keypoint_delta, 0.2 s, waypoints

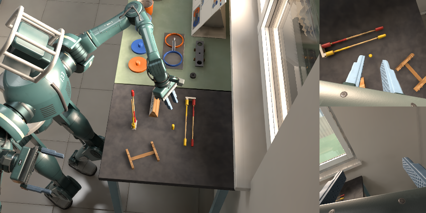R -316 1206 523, 97 11 -22, -23 12 -97, 110. L 82 1466 966, 34 91 -23, -58 1 -82, 32. Base. Camera 2466, 2 84 54, 100 -2 0

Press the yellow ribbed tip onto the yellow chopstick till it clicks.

R500500500 L500555502505496495506496494 B500500500
